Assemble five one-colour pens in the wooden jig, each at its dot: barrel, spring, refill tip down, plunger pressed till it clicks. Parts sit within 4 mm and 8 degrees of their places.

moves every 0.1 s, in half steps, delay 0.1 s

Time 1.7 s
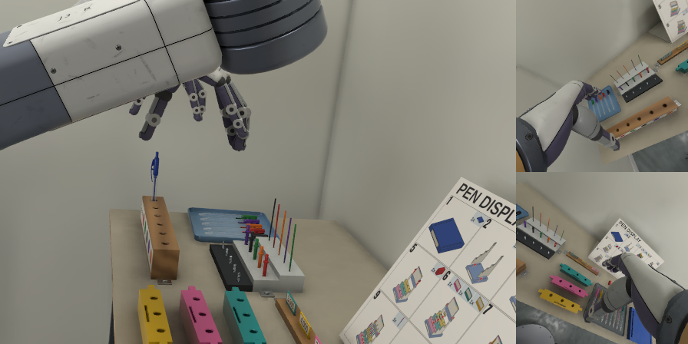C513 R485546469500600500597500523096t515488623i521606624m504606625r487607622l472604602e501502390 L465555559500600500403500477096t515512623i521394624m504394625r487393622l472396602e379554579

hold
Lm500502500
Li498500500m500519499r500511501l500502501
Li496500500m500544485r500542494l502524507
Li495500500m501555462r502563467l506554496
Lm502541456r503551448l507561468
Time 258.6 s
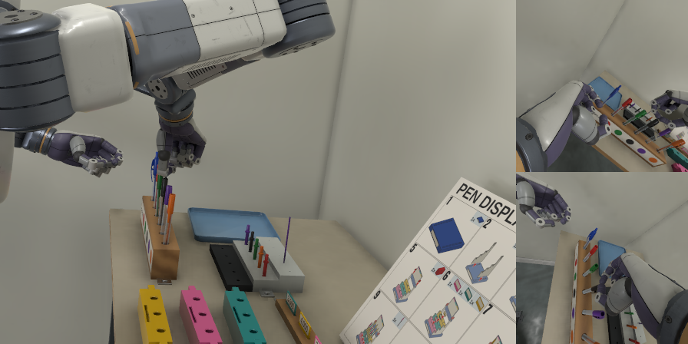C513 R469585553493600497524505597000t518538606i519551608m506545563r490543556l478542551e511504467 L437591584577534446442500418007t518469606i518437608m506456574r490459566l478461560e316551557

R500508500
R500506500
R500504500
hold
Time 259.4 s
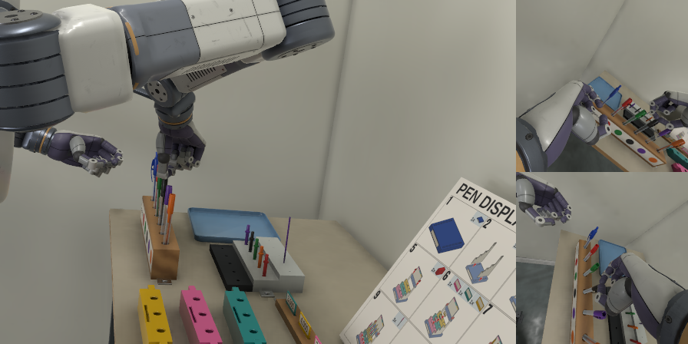C513 R469586553493600497524505597000t518538606i519551608m506545563r490543556l478542551e511505467 L437591584577534446442500418007t518469606i518437608m506456574r490459566l478461560e316551557

hold
Rt500505497
Rt500502499i500498499
Rt500499500i500501500
Rt500497500i500503500
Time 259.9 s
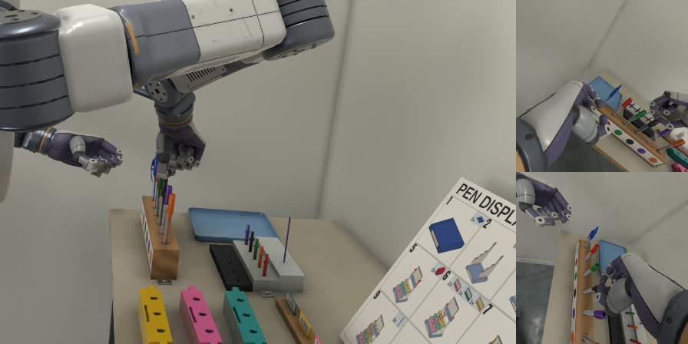C513 R469586553493600497524505597000t518538606i519551608m506545563r490543556l478542551e511505467 L437591584577534446442500418007t518469606i518437608m506456574r490459566l478461560e316551557

Rt500495500i499505500
Rt500493501i499509500m500499504r500498504l500499501
Rt500494501i499506500m500498507l500498505
Rt500495501m500500506r500498507l500499504
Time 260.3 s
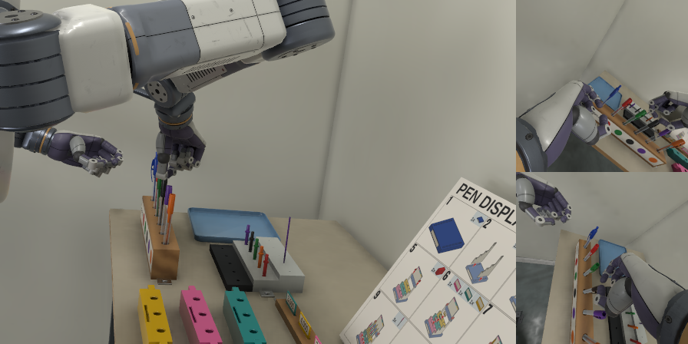C513 R469586553493600496524505597000t517535606i519555608m506545563r490543556l478542551e511505467 L437591584577534446442500418007t518469606i518437608m506456574r490459566l478461560e316551557

Rm500500506r500500504l500499503
Rm500500505r500500504l500500502
hold
Rt500501500r500500502l501500502
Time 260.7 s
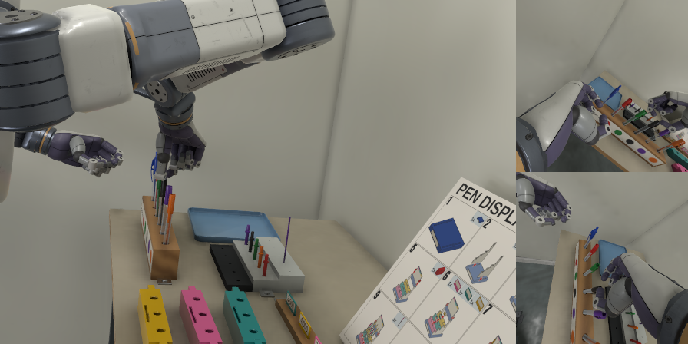C513 R469586553493600497524505597007t517530606i518560608m506543572r490541563l478540556e511505467 L437591584577534446442500418007t518469606i518437608m506456574r490459566l478461560e316551557

Rr500500502
Rl500500502
Rr500499501
R504498499l500500501
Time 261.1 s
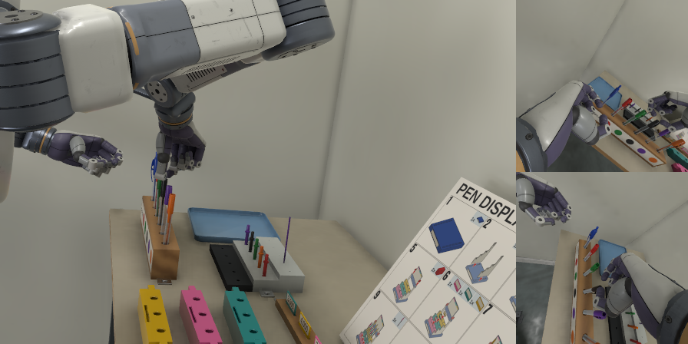C513 R469586553493600497524505597006t517531606i518560608m506543574r490541565l478540558e511505467 L437591584577534446442500418007t518469606i518437608m506456574r490459566l478461560e316551557

R513490496t500500501
R532490489502500498500t500501500l501499501
R560502480502502498500t500503500
R584518471502504498500e536508451
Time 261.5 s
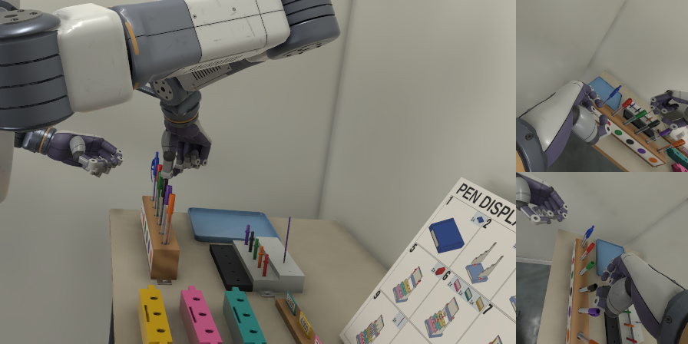C513 R472585552494600497524504597006t517531607i518560608m506543574r490540566l479539559e512504465 L437591584577534446442500418007t518469606i518437608m506456574r490459566l478461560e316551557

R595526467502504498500e537512447
R599526466502504498500e538514441 L500500500
R597528465502504498500e536520441
R601528464502506498500e532516442
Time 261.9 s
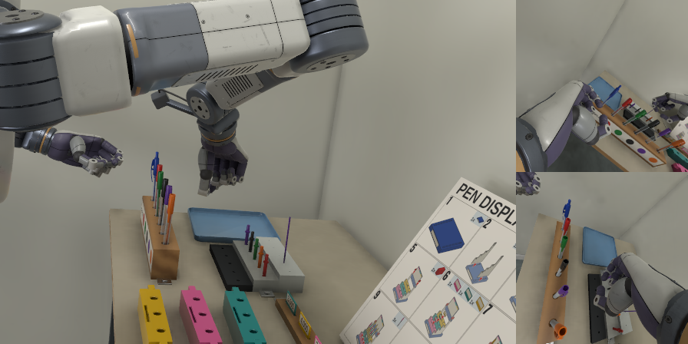C513 R492589545495600499527502596003t517534606i518560608m506543574r490540566l479539560e520506455 L437591584577534446442500418007t518469606i518437608m506456574r490459566l478461560e316551557

R599526466
R599524466502504498500
R597520467503504496500
R592506471
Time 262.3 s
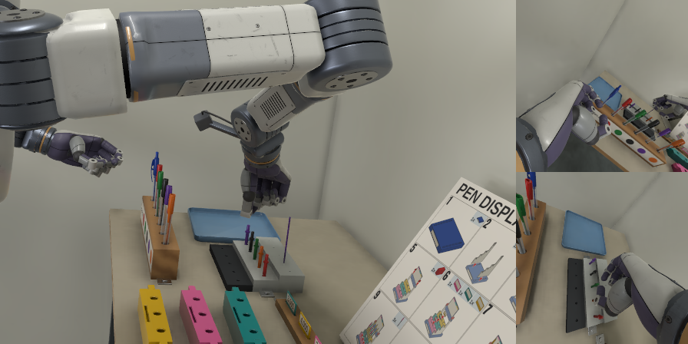C513 R509594539496600500530501595003t517534606i518560608m506543574r490540566l479539560e526510444 L437591584577534446442500418007t518469606i518437608m506456574r490459566l478461560e316551557

R576478482500504498500e513506456
R556462491
R533468497
R516484501
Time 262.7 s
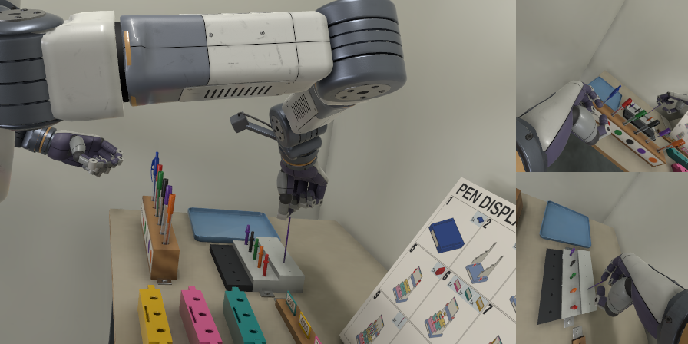C513 R526591535497600501532500595003t517534606i518560608m506543574r490540566l479539560e529511435 L437591584577534446442500418007t518469606i518437608m506456574r490459566l478461560e316551557

hold
hold
hold
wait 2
R498506510498500500500
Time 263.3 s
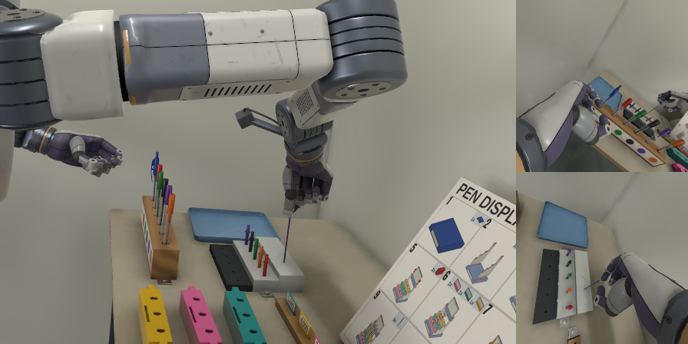C513 R527590535497600501532500595003t517534606i518560608m506543574r490540566l479539560e529511434 L437591584577534446442500418007t518469606i518437608m506456574r490459566l478461560e316551557

R499510520494500497500
R497516518494500497500
R500516510496500499500
R500512502
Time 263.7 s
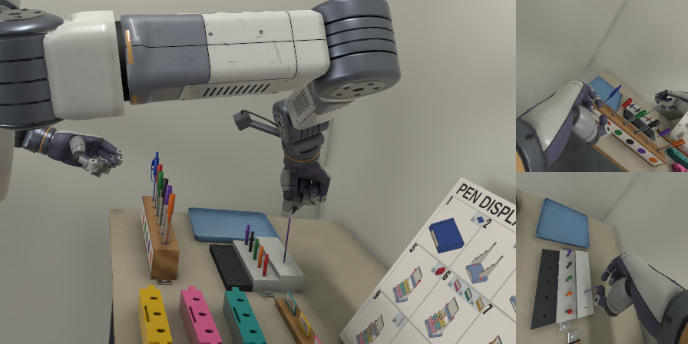C513 R527591537498600498532502595003t517534606i518560608m506543574r490540566l479539560e528511438 L437591584577534446442500418007t518469606i518437608m506456574r490459566l478461560e316551557

hold
hold
hold
hold
R500498502
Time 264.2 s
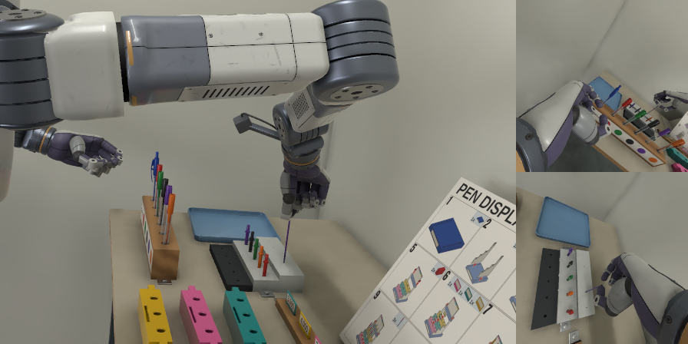C513 R527593538498600498532503595003t517534606i518560608m506543574r490540566l479539560e528512439 L437591584577534446442500418007t518469606i518437608m506456574r490459566l478461560e316551557

R500496502
R500498500
R502502498
hold
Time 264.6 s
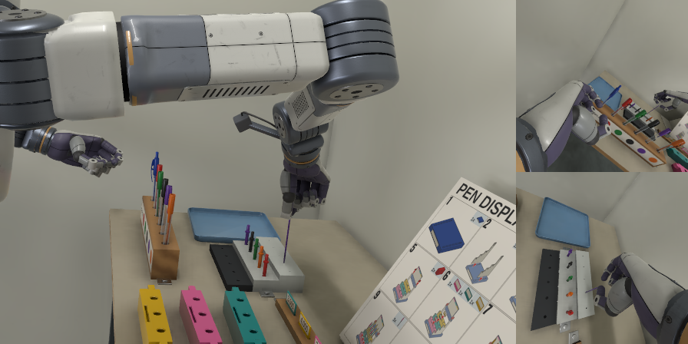C513 R527592538498600498532503595003t517534606i518560608m506543574r490540566l479539560e528512439 L437591584577534446442500418007t518469606i518437608m506456574r490459566l478461560e316551557

hold
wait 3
R500498500
hold
hold
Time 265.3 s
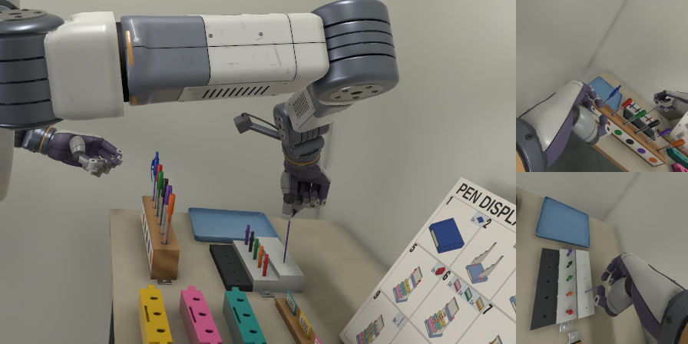C513 R527593538498600498532503595003t517534606i518560608m506543574r490540566l479539560e528512439 L437591584577534446442500418007t518469606i518437608m506456574r490459566l478461560e316551557

R500502498
hold
hold
hold
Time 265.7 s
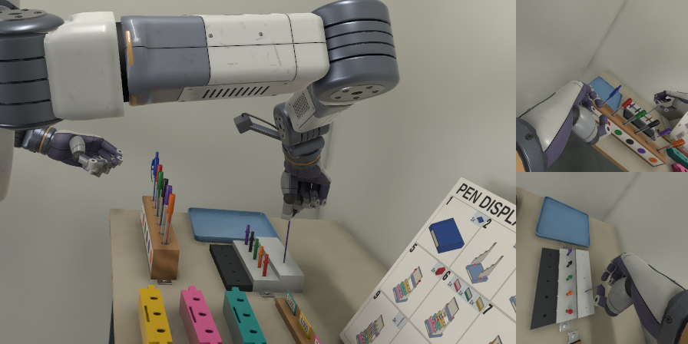C513 R527593538498600498532503595003t517534606i518560608m506543574r490540566l479539560e528512439 L437591584577534446442500418007t518469606i518437608m506456574r490459566l478461560e316551557

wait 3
R502498498
R500500500
R498502500
hold
hold
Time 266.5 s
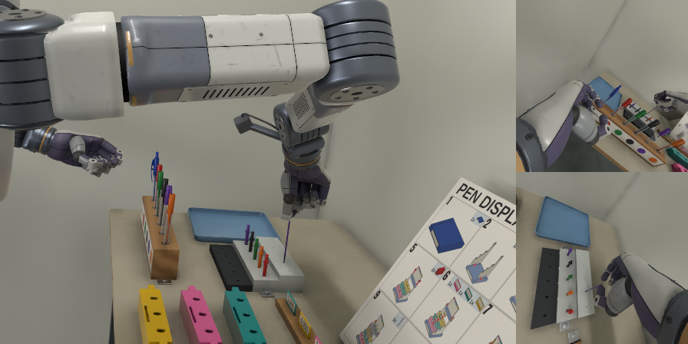C513 R527593537498600498532503595003t517534606i518560608m506543574r490540566l479539560e528512439 L437591584577534446442500418007t518469606i518437608m506456574r490459566l478461560e316551557

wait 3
Rt500503500i500495500
hold
Rt500503500i501495500
Rt500502500i501495500
Rt500502500i501495500
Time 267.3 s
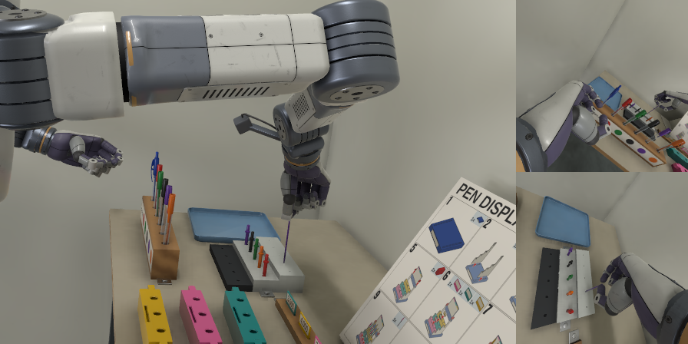C513 R527593537498600498532503595000t517536607i519556608m506543574r490540566l479539560e528512439 L437591584577534446442500418007t518469606i518437608m506456574r490459566l478461560e316551557

Rt500502500
Rt500504500
Rt500504500
Rt500501499i500498499
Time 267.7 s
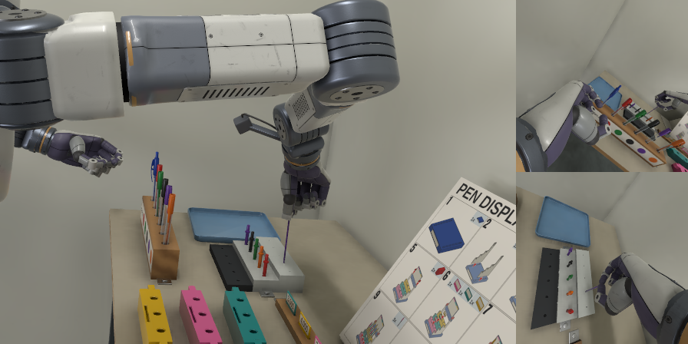C513 R527593537498600498532503595000t517538607i519552608m506543574r490540566l479539560e528512439 L437591584577534446442500418007t518469606i518437608m506456574r490459566l478461560e316551557

Rt501502498i501495497m500500499r500500498l500501498
Rt501504496i501493495m500500497r500500497l501500497
Ri501494496
Rt500506497i501494496m500500497r500500497l501500497
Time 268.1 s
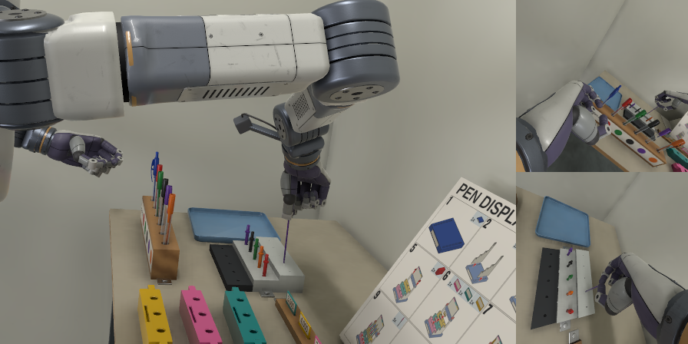C513 R527593537498600498532503595000t518538607i519551608m506543573r490540564l479539558e528512439 L437591584577534446442500418007t518469606i518437608m506456574r490459566l478461560e316551557

Rm500500497r500500497
Rm500500497l500500498
Rm500500497r500500497l500500498
hold
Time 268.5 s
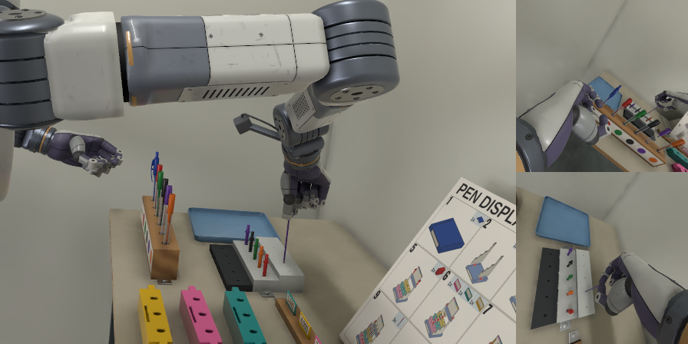C513 R527593537498600498532503595000t517538606i519551608m507543569r491540561l479539555e528512439 L437591584577534446442500418007t518469606i518437608m506456574r490459566l478461560e316551557

Rm500500497r500501497l500501498
hold
hold
R500498502m500501498r499501499l500501499
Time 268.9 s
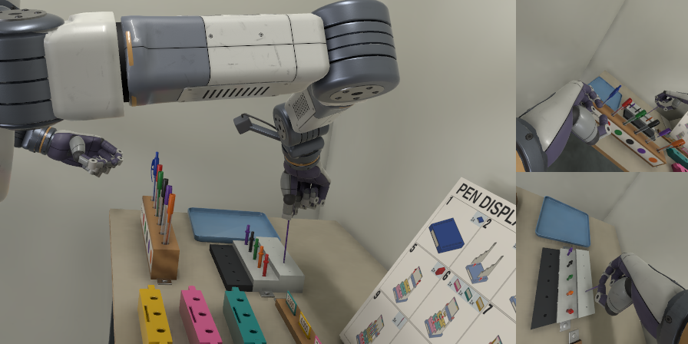C513 R527593537498600498532503595000t517538606i519551608m507543565r491541558l479540553e528512439 L437591584577534446442500418007t518469606i518437608m506456574r490459566l478461560e316551557

R500496502
R500492500
R500488500m500501499r500501499l500501499
R500486500
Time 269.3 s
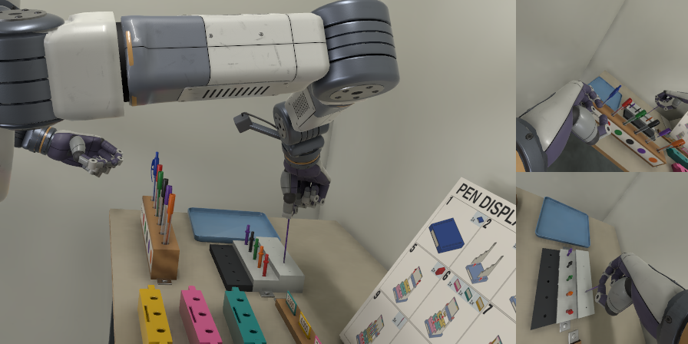C513 R527592538498600498532503595000t517538606i519551608m507544563r490541557l479541552e528512439 L437591584577534446442500418007t518469606i518437608m506456574r490459566l478461560e316551557

R500486500
hold
hold
hold
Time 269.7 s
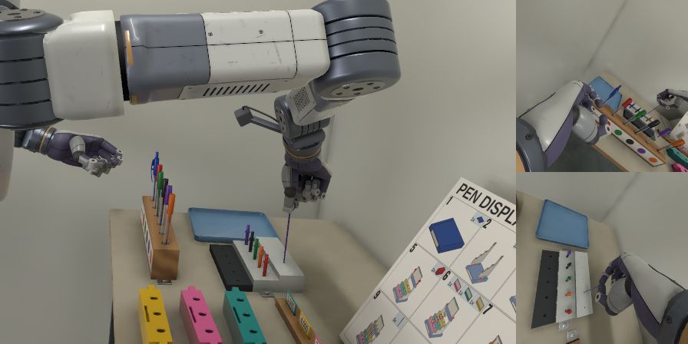C513 R527590538498600498532503595000t517538606i519551608m507545563r490542556l478542551e528511438 L437591584577534446442500418007t518469606i518437608m506456574r490459566l478461560e316551557

R500488500
R500474502e496482497
R496460501
R488452502
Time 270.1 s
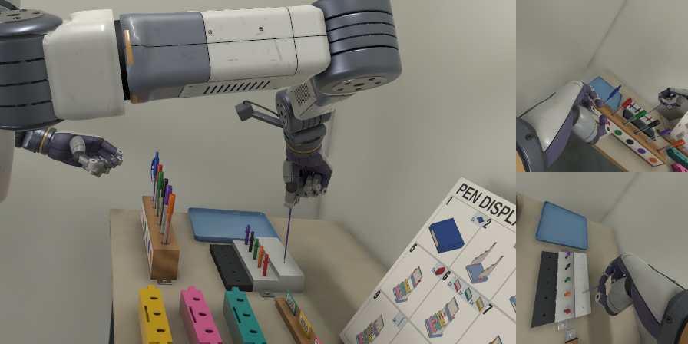C513 R527586538498600498532503595000t517538606i519551608m507545563r490542556l478542551e528510438 L437591584577534446442500418007t518469606i518437608m506456574r490459566l478461560e316551557

R478434500
R466418498e491456490
R453412500500500498500e487448492
R439416500e484448497
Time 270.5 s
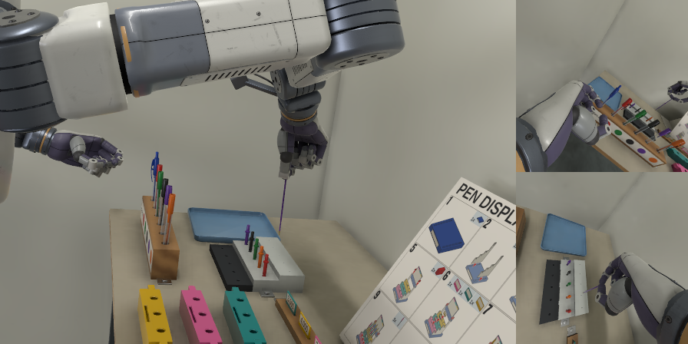C513 R522573538498600498532502595000t517538606i519551608m507545563r490542556l478542551e526503436 L437591584577534445442500418007t518469606i518437608m506456574r490459566l478461560e316551557

R424430504e481452507
R412446506e479456515
R402464506502500500500e476462524
R397476507502500498500e475466530
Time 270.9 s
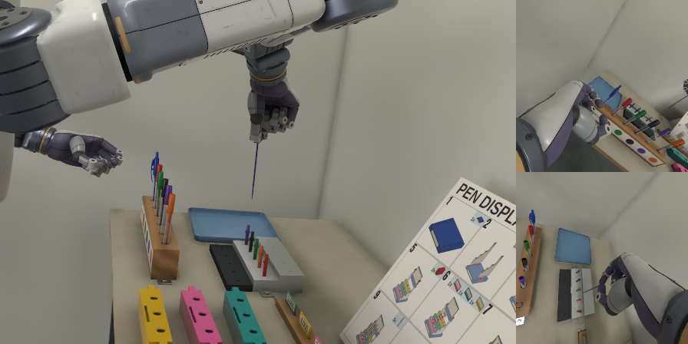C513 R506560538499600498532502595000t517538606i519551608m507545563r490542556l478542551e523493437 L437591584577534445442500418007t518469606i518437608m506456574r490459566l478461560e316551557

R393484509e471468538
R393488509e468470545
R399494508502500500500e466474545
R408498507
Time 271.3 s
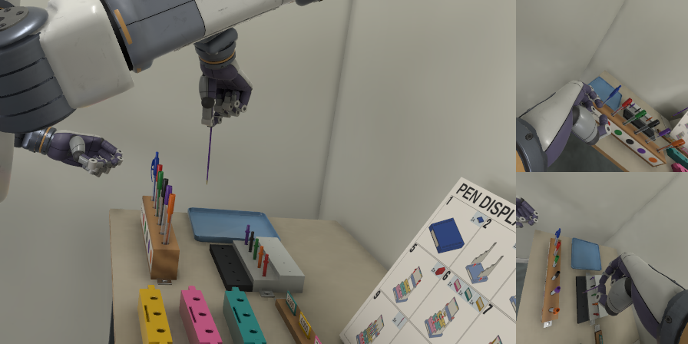C513 R488556540500600499532501595000t517538606i519551608m507545563r490542556l478542551e517487444 L437591584577534446442500418007t518469606i518437608m506456574r490459566l478461560e316551557

R430504505
R455506503
R478506500
hold
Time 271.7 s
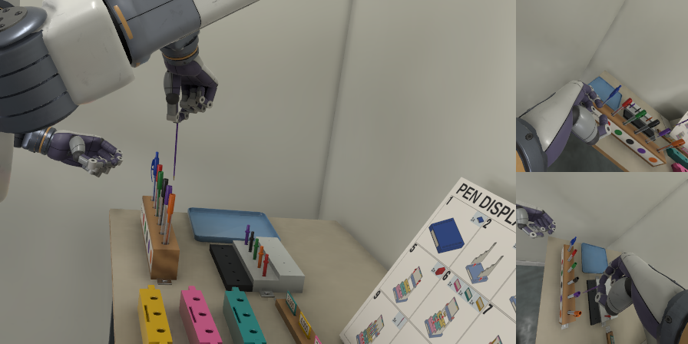C513 R473557541500600500532500595000t517538606i519551608m507545563r490542556l478542551e512484452 L437591584577534445442500418007t518469606i518437608m506456574r490459566l478461560e316551557

R500502500
hold
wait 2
R504502501499500504500
R506504501501500508500
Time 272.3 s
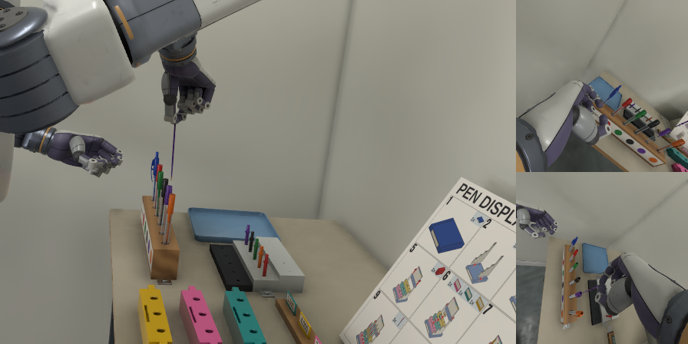C513 R472557541500600500532500595000t517538606i519551608m507545563r490542556l478542551e512484452 L437591584577534446442500418007t518469606i518437608m506456574r490459566l478461560e316551557

R508508501500500510500
R506510501501500508500
R504516501499500506500
R500522502
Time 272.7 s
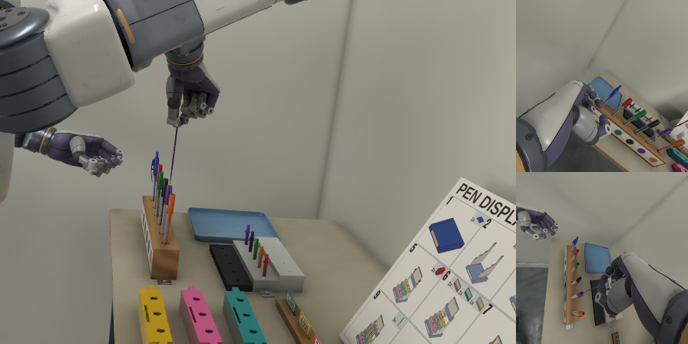C513 R473559541494600501532502595000t517538606i519551608m507545563r490542556l478542551e514487451 L437591584577534446442500418007t518469606i518437608m506456574r490459566l478461560e316551557

R500532500
R498534500e500510510
R500530500
R498524500
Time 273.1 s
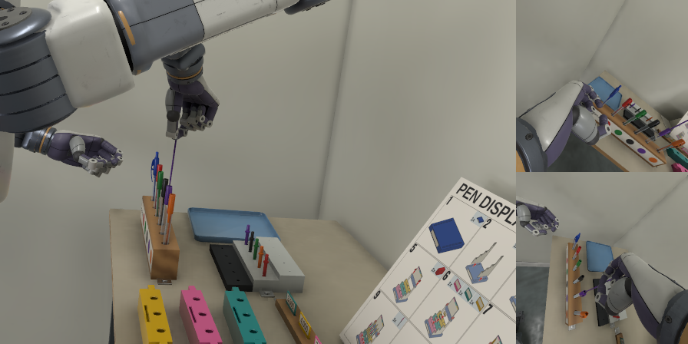C513 R473565541493600500532502595000t517538606i519551608m507545563r490542556l478542551e515489452 L437591584577534446442500418007t518469606i518437608m506456574r490459566l478461560e316551557

R498526498
R498532498
R500542500
R498550500
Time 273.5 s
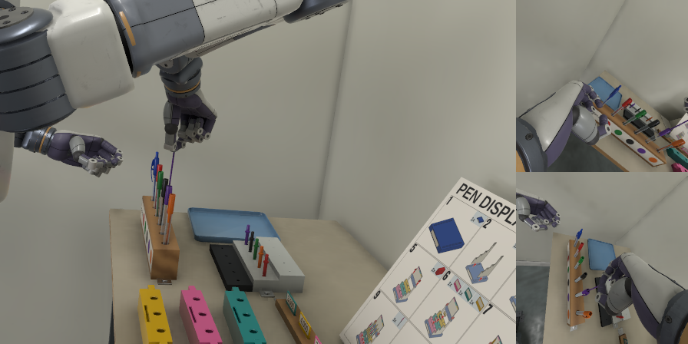C513 R473571541493600500532502595000t517538606i519551608m507545563r490542556l478542551e515492454 L437591584577534446442500418007t518469606i518437608m506456574r490459566l478461560e316551557

R498556500e501526516
R498554498
R498544498
R498534498
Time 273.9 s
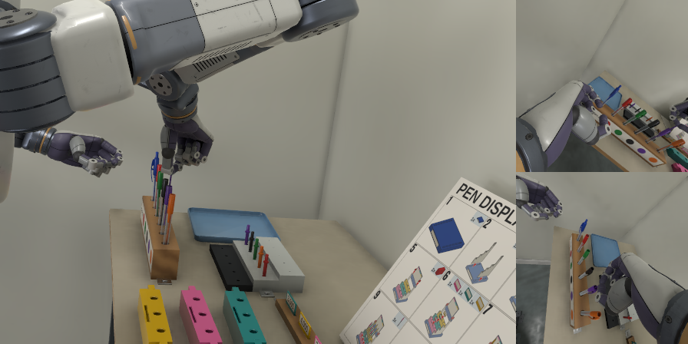C513 R473581541493600500532502595000t517538606i519551608m507545563r490542556l478542551e516497457 L437591584577534446442500418007t518469606i518437608m506456574r490459566l478461560e316551557

R500518500
hold
hold
hold
hold
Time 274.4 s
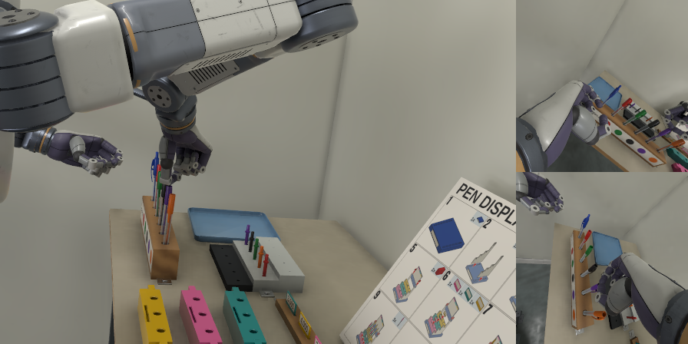C513 R473585540493600500532502595000t517538606i519551608m507545563r490542556l478542551e516501458 L437591584577534446442500418007t518469606i518437608m506456574r490459566l478461560e316551557

R500502500
R500506500
R500508500
R500506500
hold
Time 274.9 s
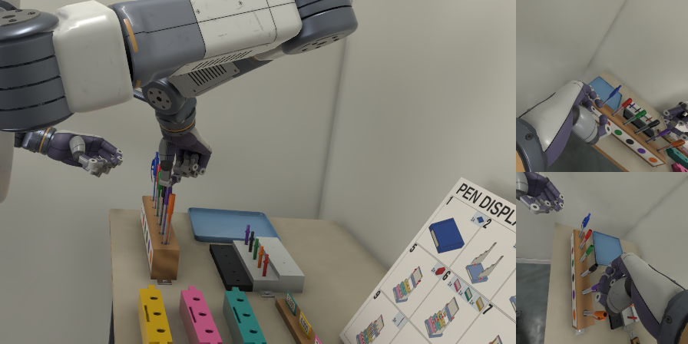C513 R473586541493600500532502595000t517538606i519551608m507545563r490542556l478542551e516501458 L437591584577534446442500418007t518469606i518437608m506456574r490459566l478461560e316551557

hold
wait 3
Rt500503499i500497498
Rt500500501i500499500
Rt500498500i500502500
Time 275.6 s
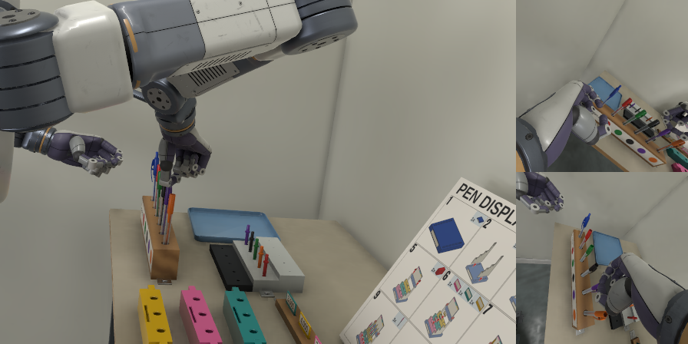C513 R473586540493600500532502595000t517538606i519551608m507545563r490542556l478542551e516501459 L437591584577534446442500418007t518469606i518437608m506456574r490459566l478461560e316551557

Rt500495500i499505500
Rt500492501i499509500m500500502r500499502l500499501
Rt500493501m500500504r500497503l500500503
Rt501494501m500498507r500499506l500499504
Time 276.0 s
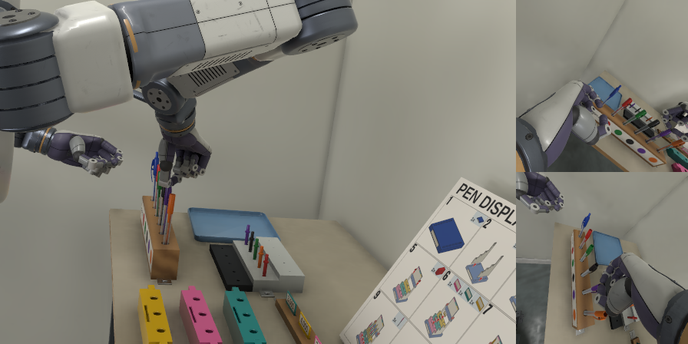C513 R473586540493600500532502595001t517534606i519556608m507545563r490542557l478542551e516501459 L437591584577534446442500418007t518469606i518437608m506456574r490459566l478461560e316551557

Rt501496500i500501500m500498508l501497504
Rm500499507r500499503l501498504
Rt500499500m500500502r500500502l501499504
Rt500501499m499500502r500500502
